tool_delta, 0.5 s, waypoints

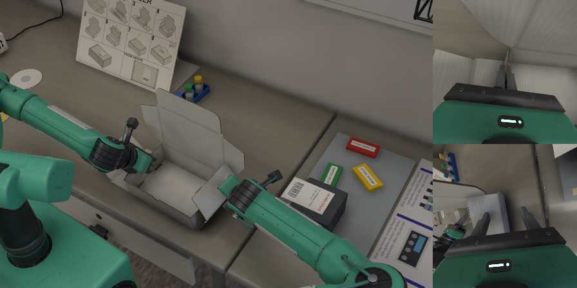R -11 1086 861, -14 75 64, 67 55 -50, 70. L -239 1140 1052, 46 71 54, 76 0 -64, 2. Base. Camera 1177, -4 72 69, 100 5 0

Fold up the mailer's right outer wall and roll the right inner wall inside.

R484453533501526501484 L495501505499499500498 B500500500
